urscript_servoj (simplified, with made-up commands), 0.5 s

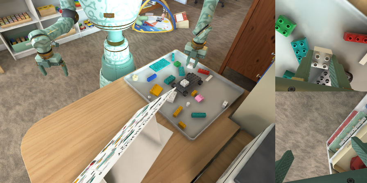R joints 7 -2 11 95 136 122 127, 372 -294 819, 0 0 -100, 0 100 0, 110. L joints 4 71 -35 97 84 -72 12, 303 468 846, 0 -1 -100, 48 88 -1, 30. Torso joints 442. Base. Camera 1057 169 1440, -67 0 -74, -2 100 1
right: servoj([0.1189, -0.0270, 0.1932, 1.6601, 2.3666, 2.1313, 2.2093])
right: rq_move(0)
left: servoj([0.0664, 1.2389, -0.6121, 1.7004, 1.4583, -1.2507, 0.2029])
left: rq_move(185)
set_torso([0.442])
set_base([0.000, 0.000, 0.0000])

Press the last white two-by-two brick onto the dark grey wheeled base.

right: servoj([0.1182, -0.0271, 0.1935, 1.6611, 2.3671, 2.1316, 2.2089])
left: servoj([0.3687, 1.0079, -0.6542, 1.4477, 1.4819, -1.4947, -0.1812])
left: rq_move(210)
set_base([0.000, 0.000, 0.0002])
